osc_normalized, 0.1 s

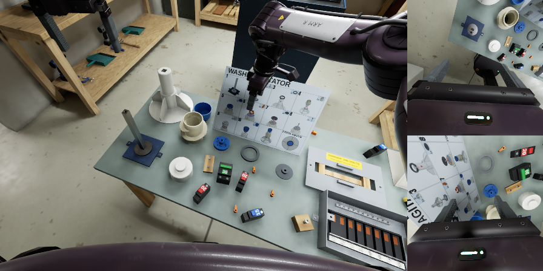R 643 -160 983, 0 0 -100, -87 50 0, 82. L 523 277 1242, 0 0 -100, 0 -100 0, 110. Base. Camera 129 3 1465, 58 3 -81, 5 -100 0

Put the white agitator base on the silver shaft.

[0.000, 0.000, 0.000, 0.000, 0.000, 0.000, -0.49, 0.000, -0.003, 0.001, 0.000, 0.000, 0.000, -1.00, 0.112, 0.112, 0.032]
